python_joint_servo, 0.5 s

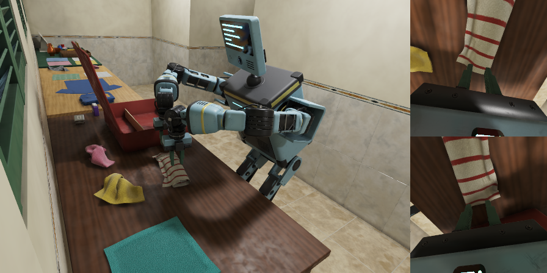R joints 139 26 -109 92 107 -80 -17, 536 -116 94, -1 0 -100, 98 -19 -1, 31. L joints 136 16 -107 78 107 -82 -43, 572 73 95, -1 1 -100, -98 20 1, 28. Torso joints 355. Base. Camera 956 843 654, -50 -74 -45, -85 53 6
right.servo_j([2.419, 0.449, -1.899, 1.614, 1.859, -1.388, -0.295])
right.gripper.move(0.031)
left.servo_j([2.370, 0.280, -1.866, 1.370, 1.868, -1.428, -0.742])
left.gripper.move(0.028)
torso.move(0.355)
base.move(0.000, 0.000, 0.000)

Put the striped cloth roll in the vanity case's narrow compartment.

right.servo_j([2.394, 0.475, -1.915, 1.655, 1.818, -1.351, -0.268])
right.gripper.move(0.110)
left.servo_j([2.354, 0.312, -1.901, 1.399, 1.855, -1.377, -0.758])
left.gripper.move(0.110)
